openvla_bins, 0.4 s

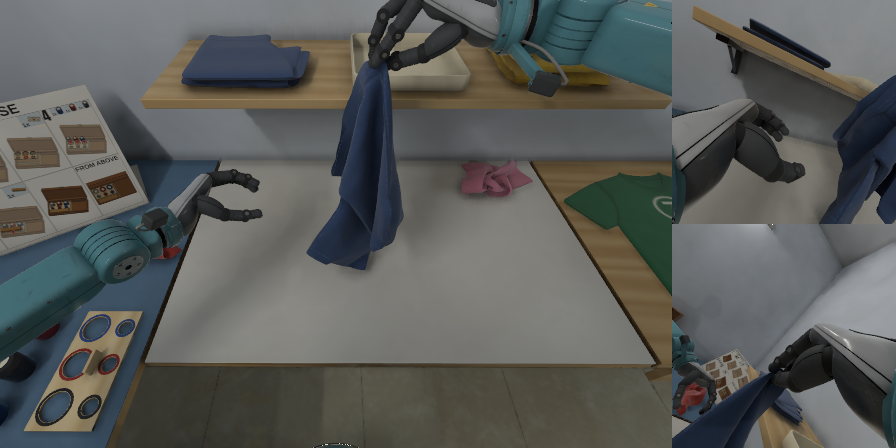R 55 -214 395, -76 31 57, -63 -58 -52, 0, tips 14 37 125, 26 47 125, 3 50 126. L -150 -46 559, 89 5 45, 22 82 -52, 50, tips 15 -14 125, 21 -79 125, 4 -79 125. Base. Head 0 50. Camera 605, 0 -65 -76

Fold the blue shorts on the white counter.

128 128 128 128 128 128 0 128 128 128 128 128 128 128 128 128 127 122 132 122 131 121 133 128 128 128 128 128 128 128 128 128 128 128 128 128 128
